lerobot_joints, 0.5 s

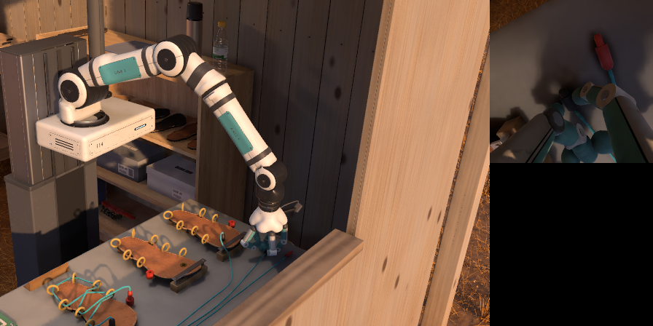R joints -5 59 79 7 43 84, 681 75 19, -1 9 -100, 10 -99 -9, 37, tips 0 25 108, 15 -5 147, 16 22 108, -16 22 108, -15 -5 147. Torso joints 766. Base. Camera 1317 -1232 975, -44 79 -43, 86 51 7
{"j1.pos": -4.8, "j2.pos": 58.7, "j3.pos": 78.9, "j4.pos": 7.4, "j5.pos": 42.6, "j6.pos": 83.8, "grip.pos": 23, "thumb_x.pos": 0.0, "thumb_y.pos": 25.5, "thumb_z.pos": 107.7, "index_x.pos": 15.2, "index_y.pos": -5.3, "index_z.pos": 146.7, "middle_x.pos": 15.9, "middle_y.pos": 22.2, "middle_z.pos": 108.5, "ring_x.pos": -16.1, "ring_y.pos": 21.5, "ring_z.pos": 108.0, "little_x.pos": -15.4, "little_y.pos": -4.9, "little_z.pos": 147.1, "t1.pos": 765.7, "forward.pos": 0.0, "left.pos": 0.0, "turn_left.pos": 0.0}

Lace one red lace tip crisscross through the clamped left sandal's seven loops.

{"j1.pos": -6.1, "j2.pos": 58.1, "j3.pos": 74.0, "j4.pos": 4.4, "j5.pos": 47.8, "j6.pos": 93.2, "grip.pos": 23, "thumb_x.pos": 0.0, "thumb_y.pos": 24.9, "thumb_z.pos": 107.1, "index_x.pos": 15.0, "index_y.pos": -5.4, "index_z.pos": 146.7, "middle_x.pos": 16.2, "middle_y.pos": 21.4, "middle_z.pos": 108.3, "ring_x.pos": -16.0, "ring_y.pos": 21.5, "ring_z.pos": 107.8, "little_x.pos": -15.3, "little_y.pos": -4.7, "little_z.pos": 147.1, "t1.pos": 765.6, "forward.pos": 0.2, "left.pos": -0.2, "turn_left.pos": 0.0}
